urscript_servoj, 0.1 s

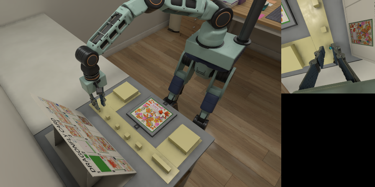R joints 38 68 37 56 -37 66 -87, 643 -236 65, 0 1 -100, 99 -13 0, 24. Torso joints 387. Base. Camera 967 293 778, -52 -43 -74, -64 77 0
servoj([0.6557, 1.1950, 0.6478, 0.9824, -0.6535, 1.1482, -1.5142])
rq_move(211)
set_torso([0.387])
set_base([0.000, 0.000, 0.0000])

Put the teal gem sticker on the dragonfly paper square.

servoj([0.6477, 1.2115, 0.6440, 0.9409, -0.6605, 1.1591, -1.5450])
